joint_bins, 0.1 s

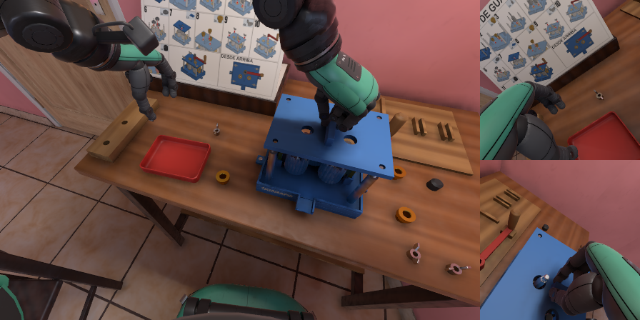R joints 140 15 -127 103 118 -100 173, 431 -120 997, 8 -4 -100, -24 -97 2, 0, tips 16 36 124, 16 57 125, 6 45 63, -10 43 56, -22 42 51. L joints 114 75 -98 131 70 -68 52, 461 207 992, 0 -1 -100, -99 16 0, 57, tips 15 -10 124, 24 -82 125, 7 -82 125, -10 -41 66, -21 -39 59. Torso joints 226. Base. Head 6 46. Camera 142 9 1266, 58 8 -81, 11 -99 -2

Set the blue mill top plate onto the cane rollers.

128 127 127 128 128 129 128 1 128 128 128 128 128 128 128 128 128 128 128 128 128 128 128 128 128 128 128 128 128 128 152 128 128 128 128 128 128 128 128 128 128 128 128 128 128 128 128 128 128 128 128 128
